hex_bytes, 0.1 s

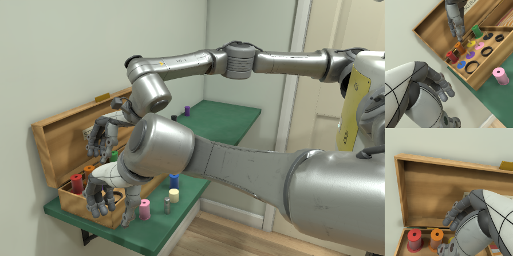R -243 371 673, -32 91 -28, -71 -3 71, 33, tips 14 26 135, 25 75 136, 7 75 135, -11 76 132. L -141 381 453, -10 99 0, 79 8 -60, 38, tips 14 -24 134, 25 -77 135, 7 -78 135, -11 -79 132. Base. Camera 498, 1 39 92, 100 -3 0

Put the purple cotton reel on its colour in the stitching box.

7547BF7757ED7EE818AEA800800800800800800800800800800800800800800800800800800A1F800800800800800800800800800800800800800800800
